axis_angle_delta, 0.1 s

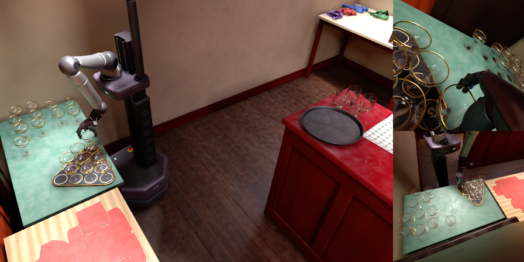R 337 73 132, 0 0 -100, 77 -64 1, 80, tips 15 0 125, 24 95 125, 6 96 125, -10 42 56, -22 42 51. Base. Camera 893 1605 1483, -53 -53 -66, -71 70 0

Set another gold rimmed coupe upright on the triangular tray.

position: 0.2 0.1 -0.2; rotation: -0.71 0.71 0.01 0.3; gripper: 6.6; thumb: 0.0 1.0 0.1; index: -0.1 -0.5 0.1; middle: 0.0 -0.4 0.0; ring: 0.0 0.0 0.0; little: 0.0 0.0 0.0
base: 0.0 0.0 0.0
